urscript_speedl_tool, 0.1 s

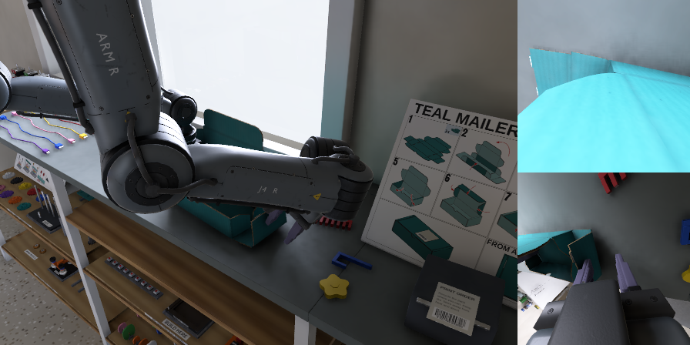R 37 516 641, -31 90 30, 67 43 -60, 43. L -185 550 847, 1 100 0, 75 -1 -67, 7. Base. Camera 565, -1 52 86, 100 2 0

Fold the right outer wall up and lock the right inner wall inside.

speedl(in_tool([-0.001, -0.109, 0.025, 0.03, 0.01, 0.00]), a=5) # right
rq_move(137) # right
speedl(in_tool([0.000, 0.000, 0.000, 0.00, 0.00, 0.00]), a=5) # left
rq_move(245) # left
set_base([0.000, 0.000, 0.00])
